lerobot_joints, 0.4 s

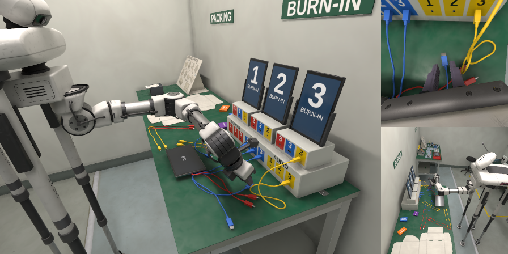R joints -11 85 91 98 -57 -98 -103, 753 -292 49, 47 16 -87, 30 -95 -1, 24. Torso joints 598. Base. Camera 456 -784 546, 22 87 -45, 95 -29 -10
{"j1.pos": -10.6, "j2.pos": 85.4, "j3.pos": 91.1, "j4.pos": 98.4, "j5.pos": -56.5, "j6.pos": -97.7, "j7.pos": -103.4, "grip.pos": 22, "t1.pos": 598.1, "forward.pos": 0.0, "left.pos": 0.0, "turn_left.pos": 0.0}

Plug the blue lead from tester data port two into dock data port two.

{"j1.pos": -11.8, "j2.pos": 84.2, "j3.pos": 88.5, "j4.pos": 95.8, "j5.pos": -60.7, "j6.pos": -96.0, "j7.pos": -98.6, "grip.pos": 22, "t1.pos": 598.1, "forward.pos": 0.0, "left.pos": 0.0, "turn_left.pos": 0.0}
